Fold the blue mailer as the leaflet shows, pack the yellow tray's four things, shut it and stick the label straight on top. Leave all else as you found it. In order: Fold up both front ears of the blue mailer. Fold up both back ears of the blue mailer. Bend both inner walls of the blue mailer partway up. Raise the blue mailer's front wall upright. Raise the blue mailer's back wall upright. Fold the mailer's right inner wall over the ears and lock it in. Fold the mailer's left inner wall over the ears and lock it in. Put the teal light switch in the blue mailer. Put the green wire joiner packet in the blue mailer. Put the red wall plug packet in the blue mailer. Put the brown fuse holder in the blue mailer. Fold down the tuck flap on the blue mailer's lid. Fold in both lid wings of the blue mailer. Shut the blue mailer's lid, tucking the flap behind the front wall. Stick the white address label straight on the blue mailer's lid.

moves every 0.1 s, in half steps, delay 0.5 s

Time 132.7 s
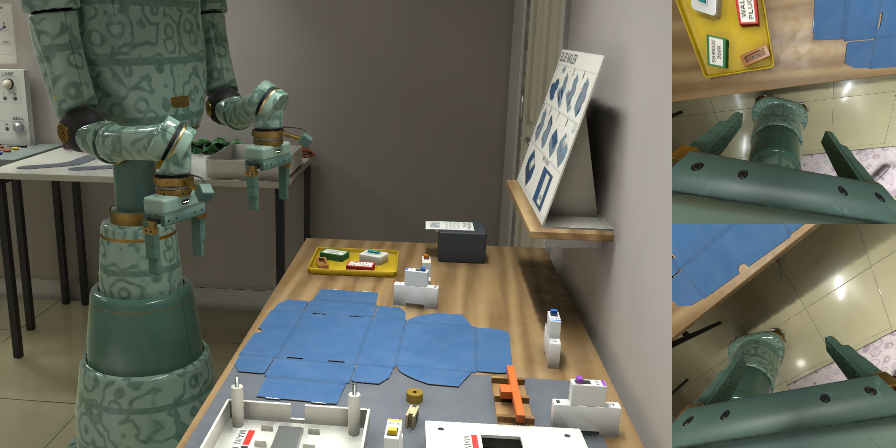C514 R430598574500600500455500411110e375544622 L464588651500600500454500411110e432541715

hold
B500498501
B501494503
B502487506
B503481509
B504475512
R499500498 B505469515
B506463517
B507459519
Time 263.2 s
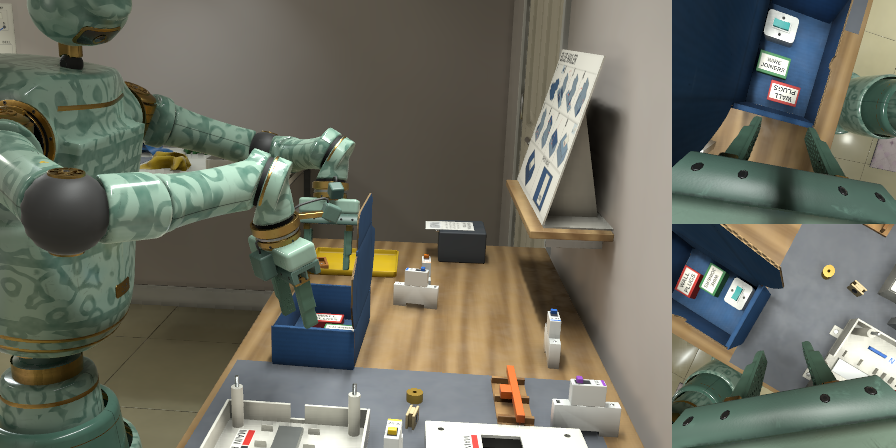C514 R488599511521597515558500419050e428543449 L496604592496597474400499510061e459562667

L492500611502488499500
L492500611500488500497
L493510613501490502500
L495524603501492502497
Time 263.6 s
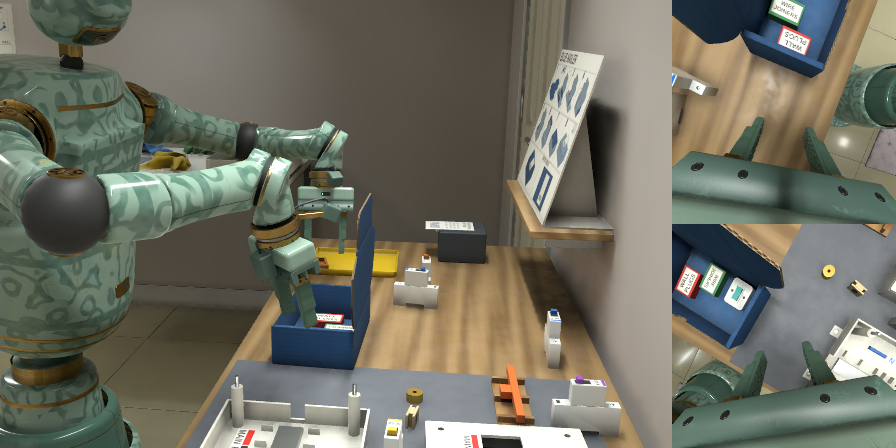C514 R488599511521597515558500419050e428543448 L495604617499596474400499501055e447558685

L496544564502494499500
L497554524502498499497
L497538504
L500512500500500500497
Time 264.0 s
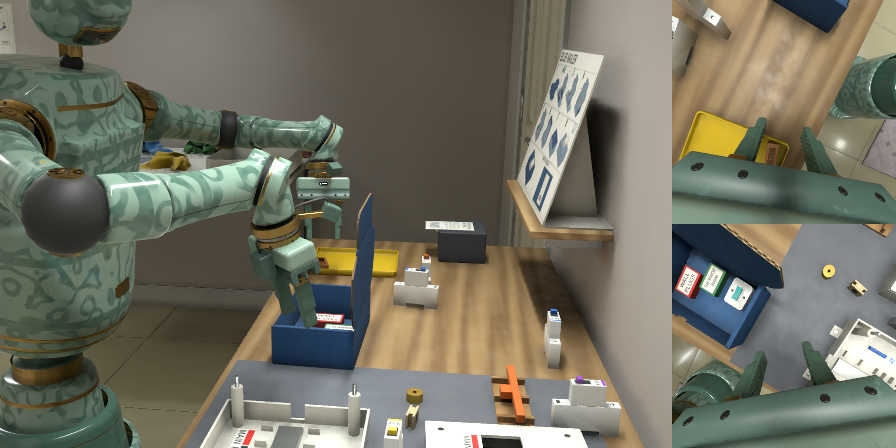C514 R488599511521597515558500419050e428543449 L493604642501597474400499491049e433553697

hold
L499498498500500500497
hold
L499498498500500500497
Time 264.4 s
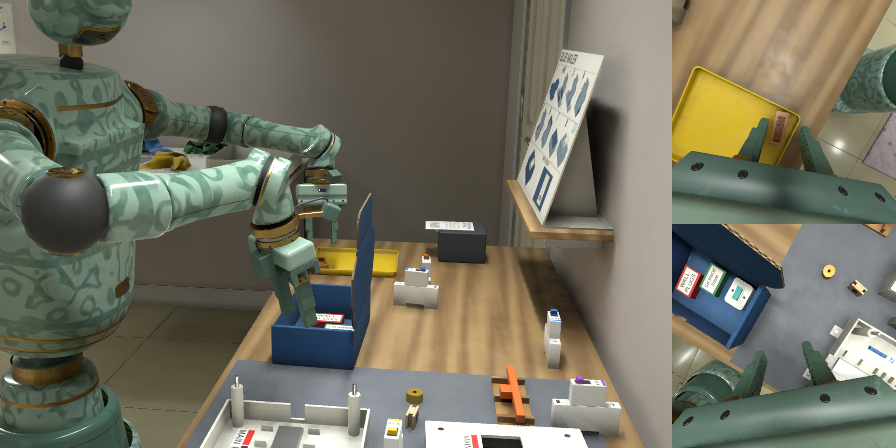C514 R488599511521597515558500419050e428543449 L492613657502597475401498487043e426552701

L498498501
L500506500500500500505
L502526499500502500500
L504540498
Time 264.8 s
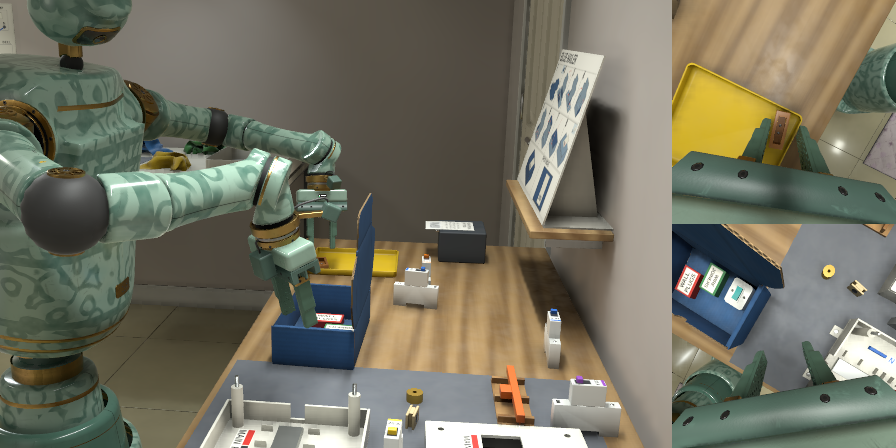C514 R488599511521597515558500419050e428543449 L492615657502597474401498487037e426552701

L502540499
L500530500500502500497
L503514501
L507502501501500497497
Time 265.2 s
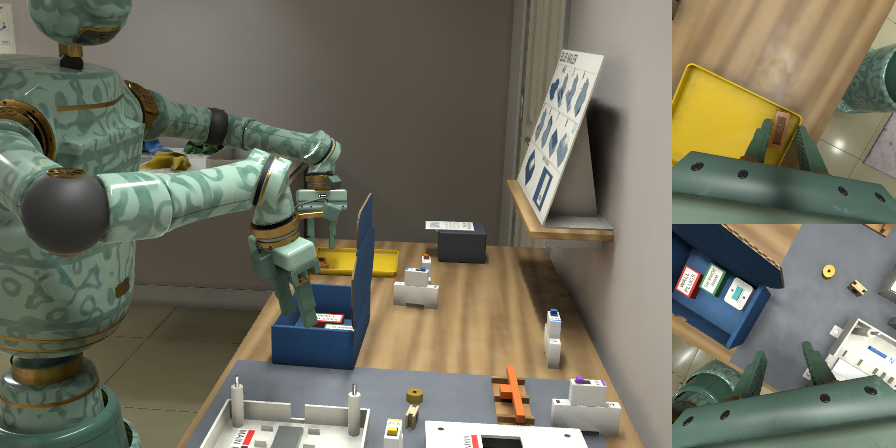C514 R488599511521597515558500419050e428543449 L492615657501597474401498487038e426552700

L507498501
L504500500500500500497
L500504500
L498506501
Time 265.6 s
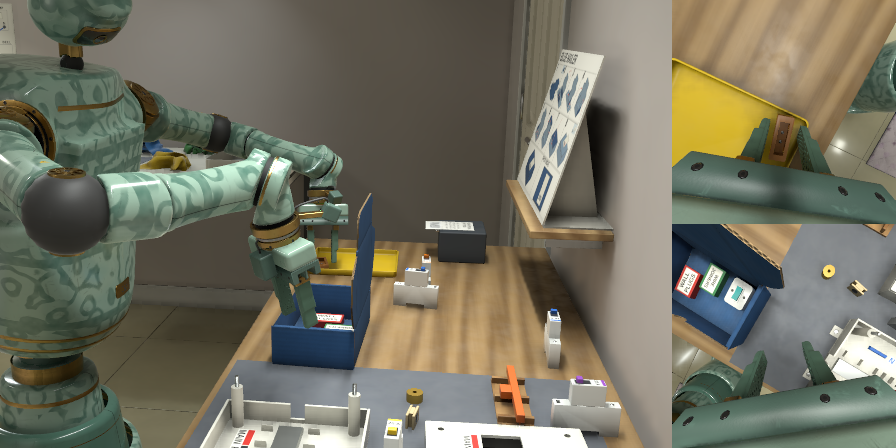C514 R488599511521597515558500419050e428543449 L493623657501597474401498489036e428556699

L496506502
L496506500500500500497
L497502499500500500496
L497500499500500500497
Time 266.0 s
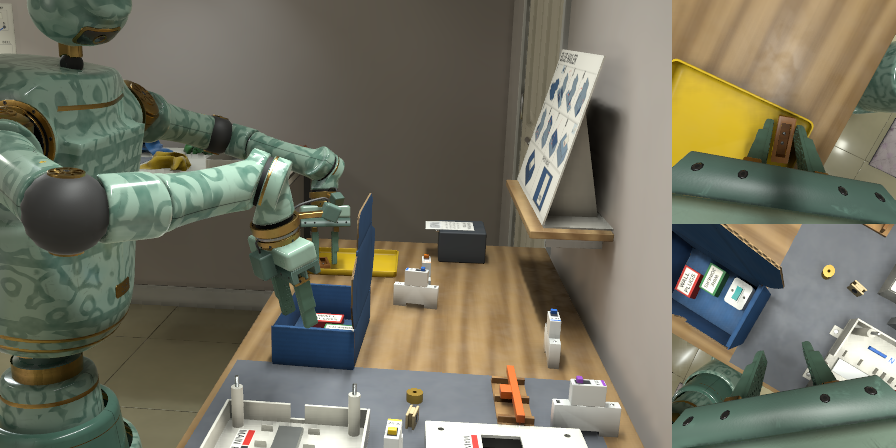C514 R488599511521597515558500419050e428543449 L495624657501597474401499489030e428557698

hold
L498498501500500500497
hold
hold
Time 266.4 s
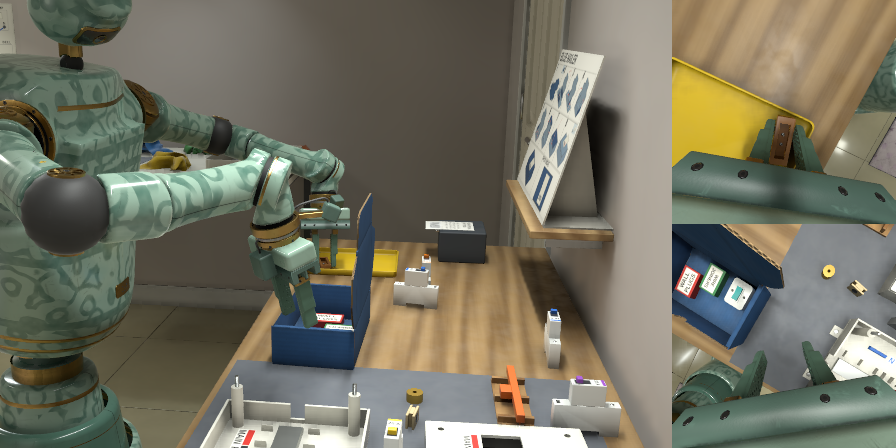C514 R488599511521597515558500419050e428543449 L494625657501597474401498489027e428557698

L500472500500500500496
L502444499500500500508
L502426495
L500418487
L498430462500502500500
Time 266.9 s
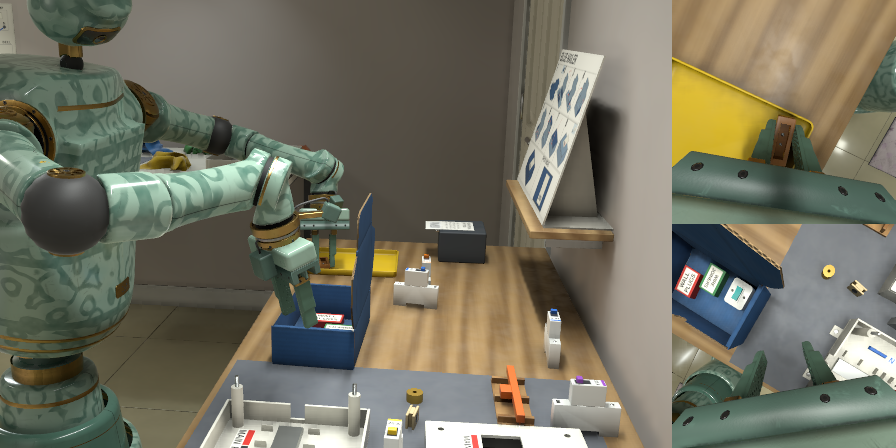C514 R488599511521597515558500419050e428543449 L494625657501597474401498489024e428557698

L496452434500506500500
L495476407500508500500
L493492392498510501500
L493498387498510501500
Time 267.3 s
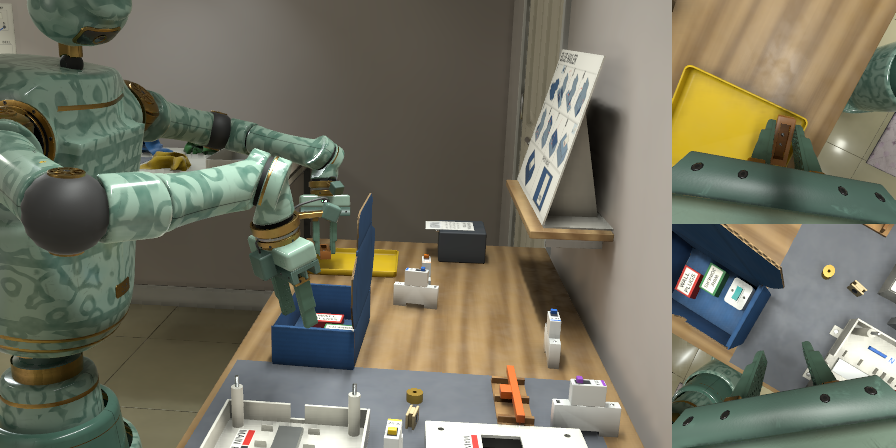C514 R488599511521597515558500419050e428543449 L494615656501597475401499489024e428554700

L492498388500508500500
L492498388500508500500
L492498386498510501500
L492498386499510498500
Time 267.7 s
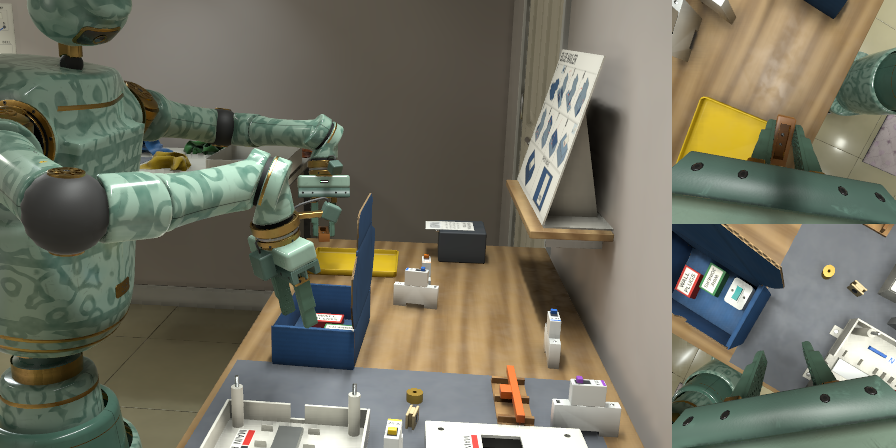C514 R488599511521597515558500419050e428543449 L494604643501597475400499492024e433553697

L491498387499510498500
L492498388498510501500
L492498388498508501500
L492498388499508498500
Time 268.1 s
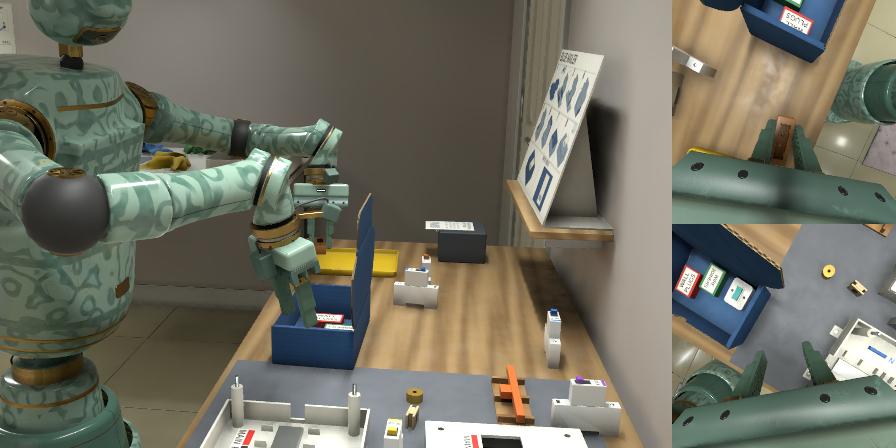C514 R488599511521597515558500419050e428543449 L492604618498597475400498499024e446558686

L492498388499508498500
L493502390499508498500
L493512395497508499500
L495538421497506499500
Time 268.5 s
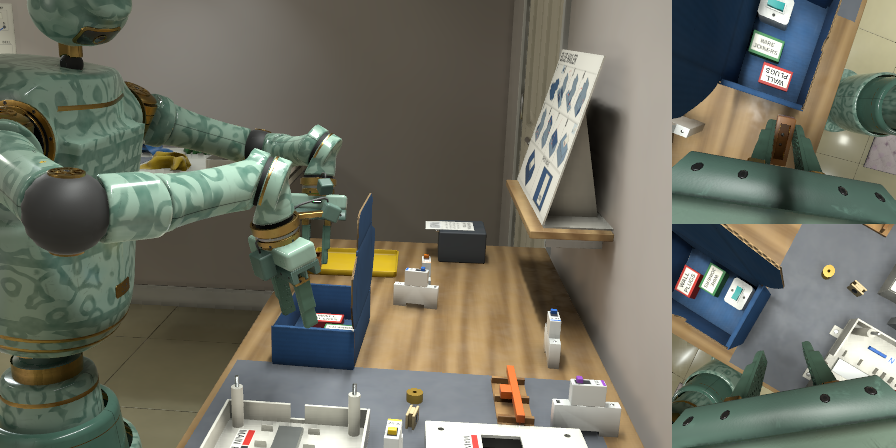C514 R488599511521597515558500419050e428543449 L491604593496597475400498507024e458562669

L495564453
L497578481
L499578498
L499560503
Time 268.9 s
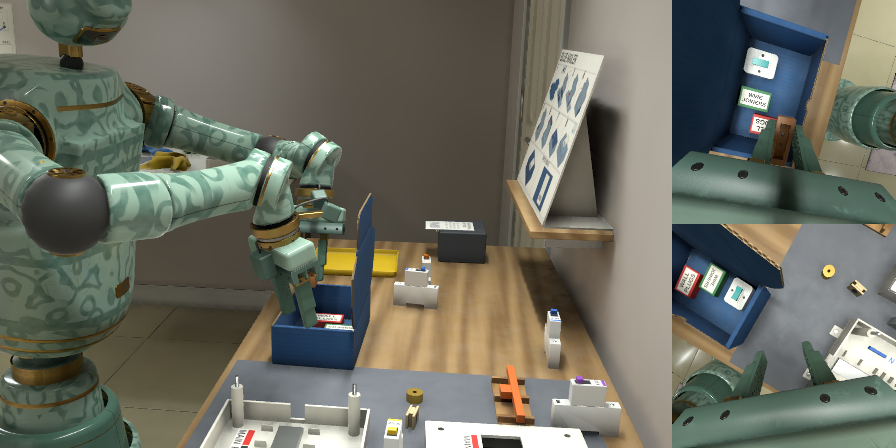C514 R488599511521597515558500419050e428543449 L489604568495597475401498514024e466562649

L499538503
L499518503
hold
hold
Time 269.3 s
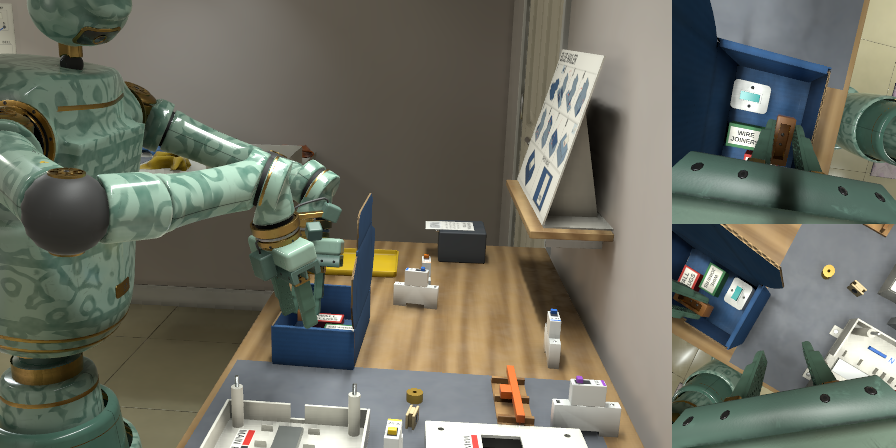C514 R488599511521597515558500419050e428543449 L488616556494597475401498516024e465569637

hold
hold
hold
L501500502
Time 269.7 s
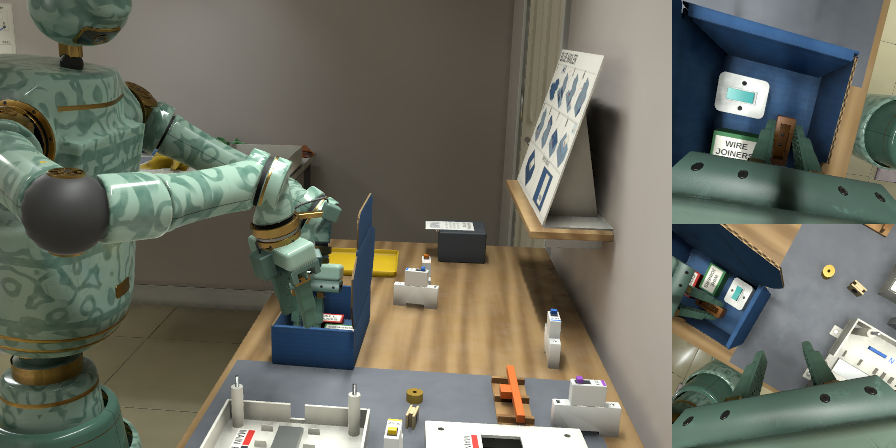C514 R488599511521597515558500419050e428543449 L488626556494597474401499516024e463574637

hold
hold
L498500501
L498500501500500500511
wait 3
L500496500
L500480500
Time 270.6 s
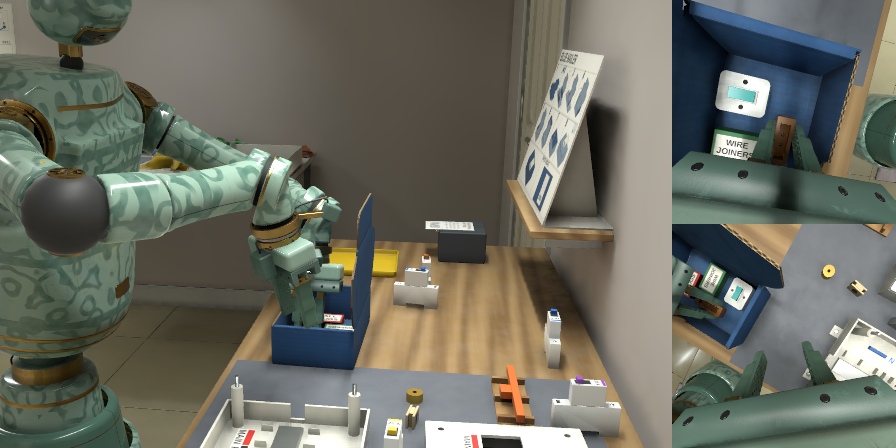C514 R488599511521597515558500419050e428543449 L488626556495597475401499516024e463574637

L500460500
L500436500
L499420503500498500515
L503420514500494500500
L507430530501488502500
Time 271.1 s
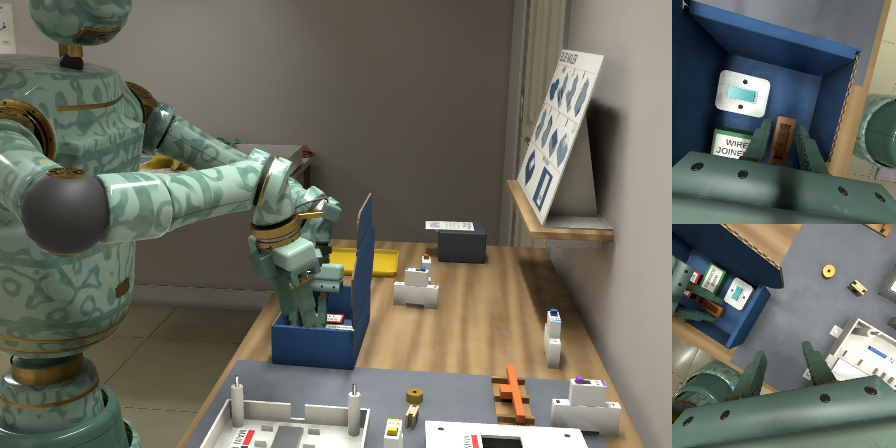C514 R488599511521597515558500419050e428543449 L488625556494597475401499516035e463574637

L514446554501478502500
L517460573500470500500e494478565
L519466581500468500500e488482570
L518468583501468502500
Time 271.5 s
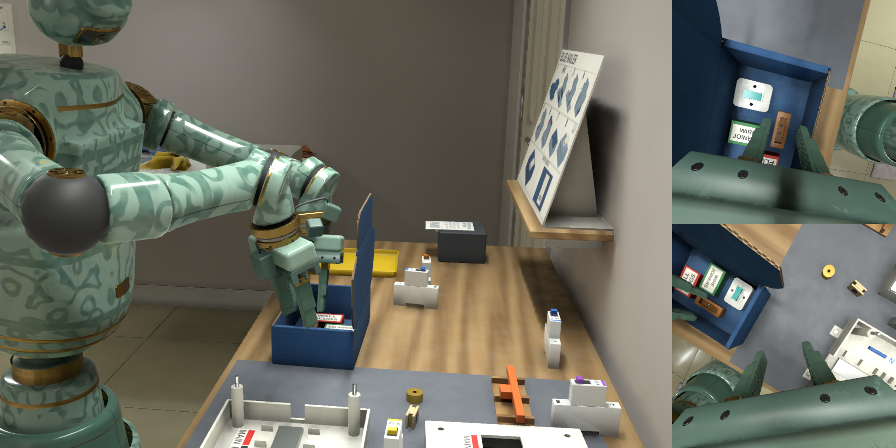C514 R488599511521597515558500419050e428543449 L489611557495597474401499515050e466567638

L520468583501466502500
L519470581501466502500
L515476569502472499500
L513480552502480499500
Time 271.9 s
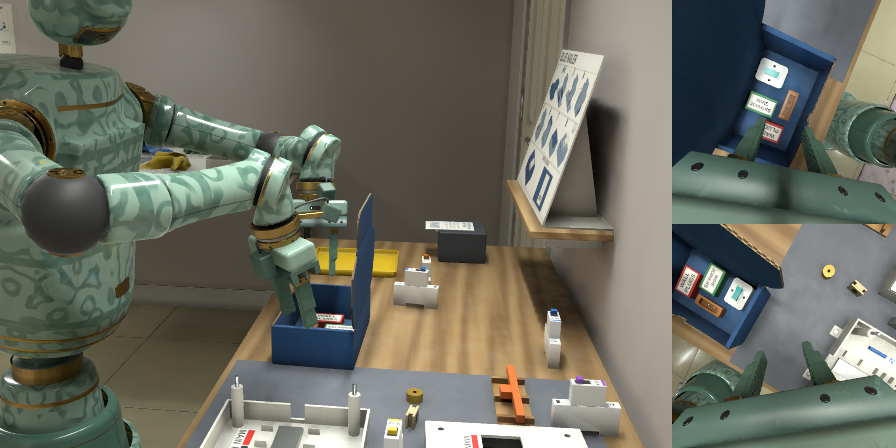C514 R488599511521597515558500419050e428543449 L492600570500597474400499496050e467560649

L506488528501488502500
hold
hold
L500500500
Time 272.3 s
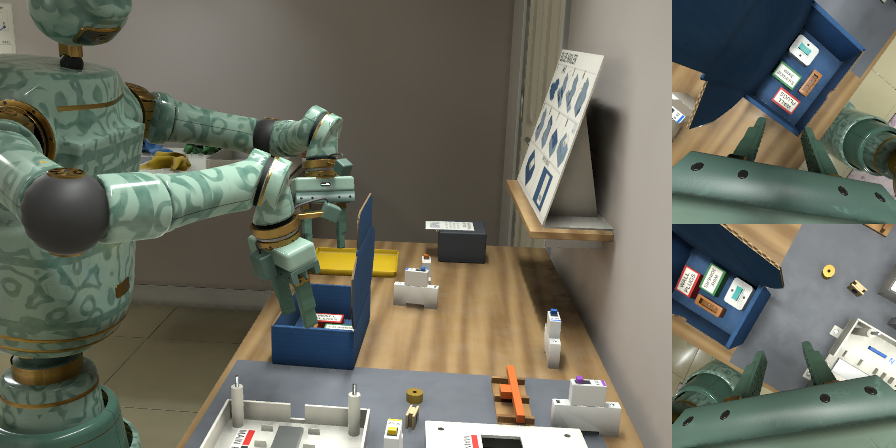C514 R488599511521597515558500419050e428543449 L496593588506597475404499471050e463554664

B499501499
B493505495
B483512488
B476517483
B477517483
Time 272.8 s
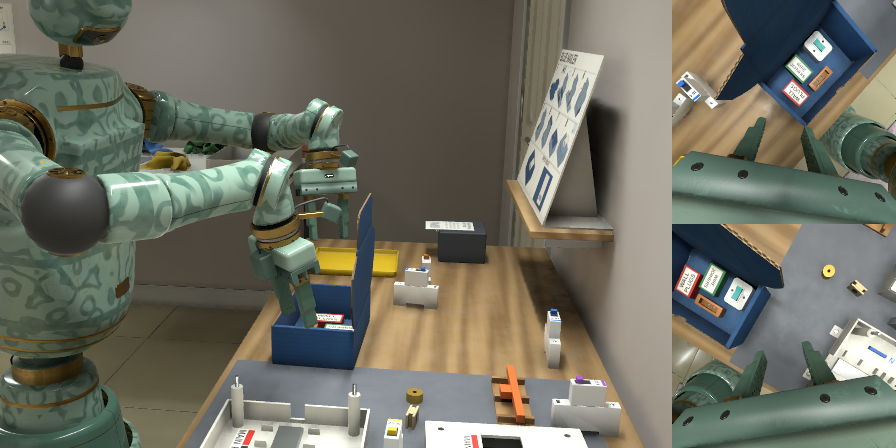C514 R488599511521597515558500419050e428543449 L497591593507597476407498464050e461552669

B485511489
hold
hold
hold
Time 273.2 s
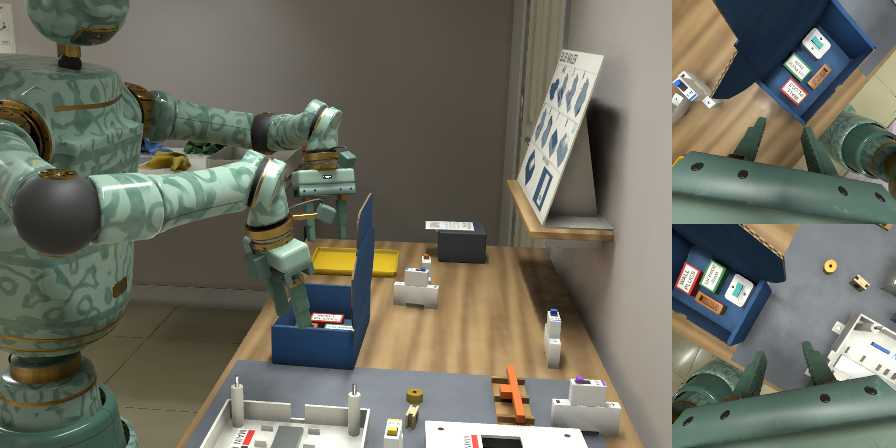C514 R484599512521597515557501418050e423543450 L495592593507597476406498466050e460552670

hold
hold
hold
hold
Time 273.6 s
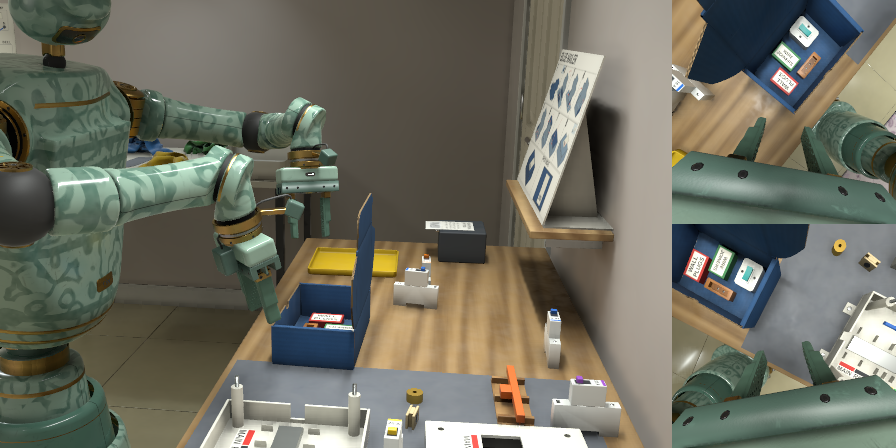C514 R475599514522597514554500416050e412543454 L489591595506597475405498469050e457552673

R508482519498494496474 L510492501495506498500
R518464541495486491500 L521484505487514498500
R528452560493480488500 L531478506482518496500
R534444570491476484500 L537472505479522495500
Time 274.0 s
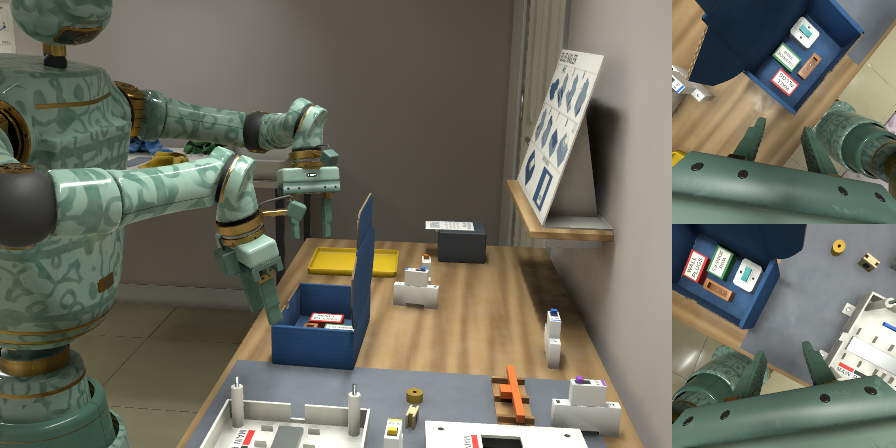C514 R475599514522597514554500416050e413543454 L489591595506597476405498469050e457552673

R537438571491474484500 L540470506477524495500
R536436574491474484500 L540472506477524495500
R536438574493474483500 L540474503477524495500
R536436574493474483500 L543478499477524495500
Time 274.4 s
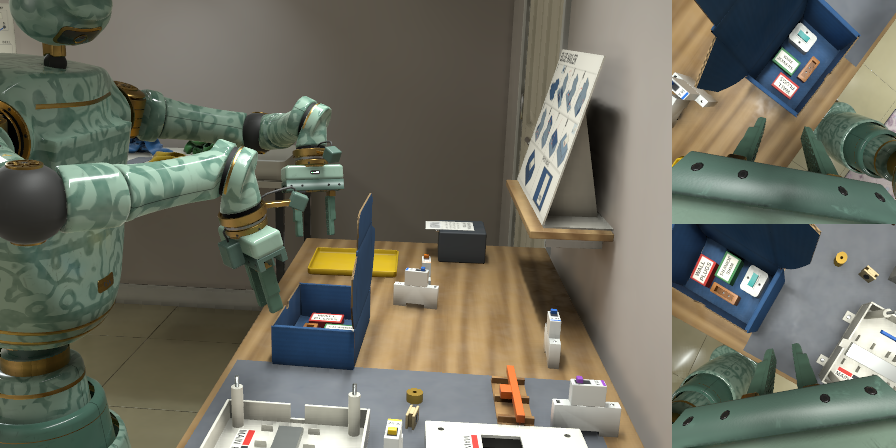C514 R477595518524596514558497419024e416542456 L492589595506596471403498474050e456552674

R536436574492474481500 L557484492479522495500
R534438575492474481500 L569490485481520494500
R534438575491476484500 L567498481484518495500
R537438571491476484500 L555504484486514496500
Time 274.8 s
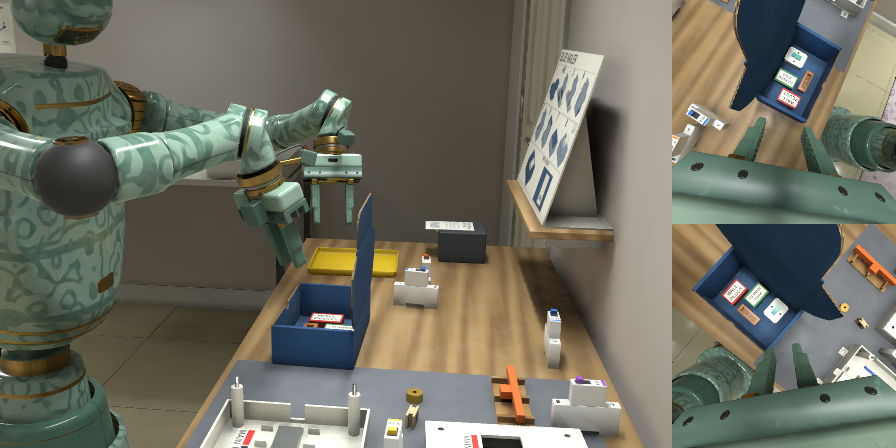C514 R485582533532594513572485432024e427536466 L500584596502589455400498492050e455555675

R544448560493474483500 L529502491
R556462545492474481500 L509498495
R574482519492474481500
R588500498492472481500
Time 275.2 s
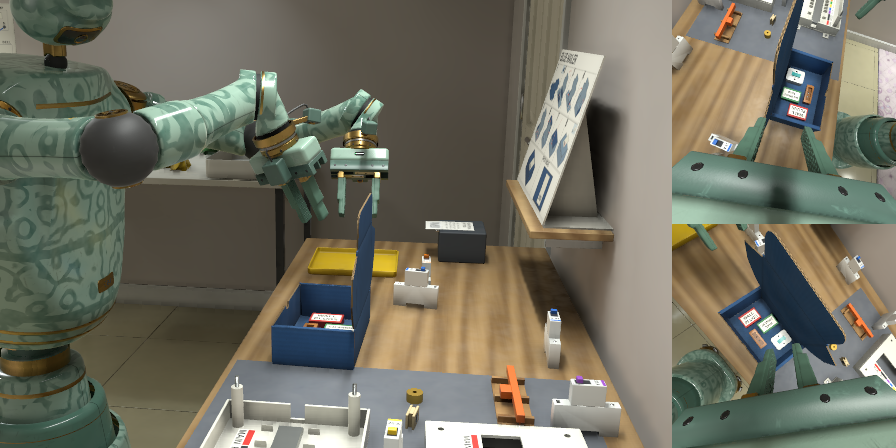C514 R493569550541590514581471449024e436530479 L513580595495580441401501510050e458556667

R582508487493476483500
R563508486495484487500
R536504492498492492500
R511500496
